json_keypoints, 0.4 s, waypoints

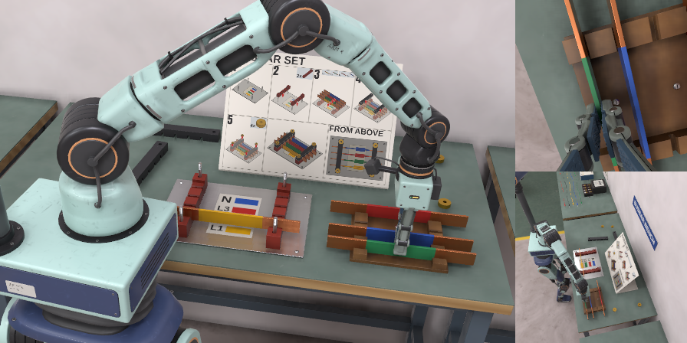R 308 -503 45, 0 0 -100, 100 10 0, 4. Base. Camera -726 -442 860, 81 19 -55, 25 -97 3
{"arm": {"points": [307.2, -503.0, 165.0, 295.5, -504.6, 44.9, 319.7, -502.3, 45.0]}, "base": [0.0, 0.0, 0.000]}

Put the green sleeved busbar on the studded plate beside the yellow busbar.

{"arm": {"points": [310.4, -466.5, 209.8, 301.1, -468.1, 89.8, 321.0, -466.1, 89.9]}, "base": [-0.2, 0.1, 0.000]}
